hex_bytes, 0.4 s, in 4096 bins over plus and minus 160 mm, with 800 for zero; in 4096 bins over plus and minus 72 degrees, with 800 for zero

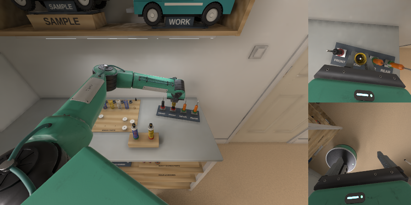R 550 515 6, 0 100 0, 86 0 -51, 110. L 144 542 635, 6 87 49, 99 0 -13, 28. Base. Head 31 41. Camera 660, 0 66 75, 100 0 0

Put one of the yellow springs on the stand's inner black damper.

8008008008008008000007787FD8FC800800800FFC800800800800800
